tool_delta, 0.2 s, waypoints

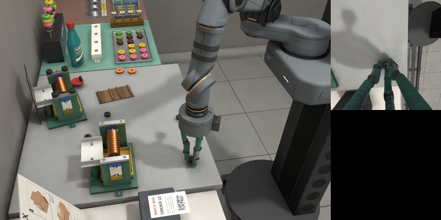R 88 802 727, 0 100 0, 69 0 73, 22. Base. Camera 821, 0 64 77, 100 0 0

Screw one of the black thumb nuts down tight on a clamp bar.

R503493478500500501497 B500500500
